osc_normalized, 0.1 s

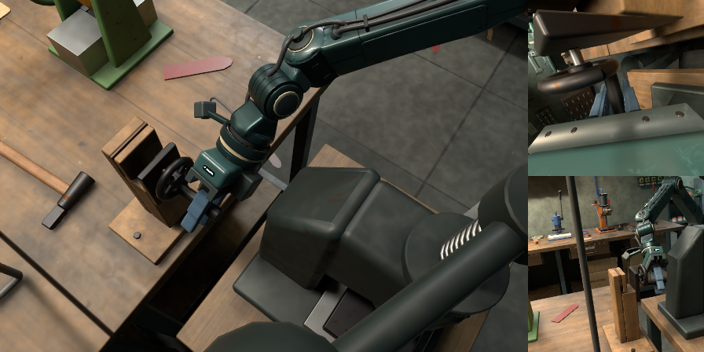R 460 518 995, 11 70 -70, -1 -71 -71, 23. Camera 262 618 1553, 26 -34 -90, -80 -60 -1

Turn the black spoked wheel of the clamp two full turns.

[-0.001, -0.003, 0.000, 0.000, 0.000, 0.000, -0.14]
